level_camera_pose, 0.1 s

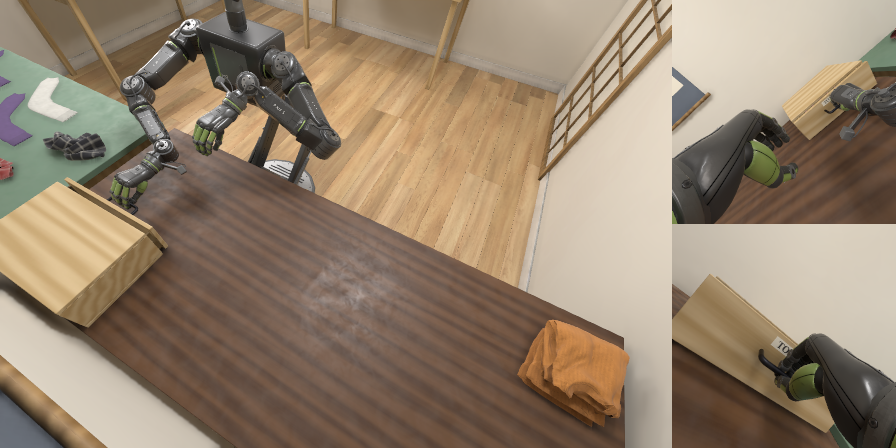R -651 818 607, -38 71 -59, -32 -70 -64, 0, tips 15 41 123, 21 50 124, 3 49 124, -12 54 121, -28 52 109. L -362 651 712, -26 91 -33, 58 42 69, 34, tips 15 -22 124, 21 -71 125, 4 -72 125, -12 -71 121, -27 -74 109. Base. Camera 886, 4 83 56, 100 -5 0
R337704402462571441468430436000t500500500i500500500m500500500r500500500l500500500 L410663428474591467558542569034t500500500i500500500m500500500r500500500l500500500 B500500500

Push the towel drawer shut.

R337704401463571440467430437000t505538477i498482490m502493495r500496498l502497499
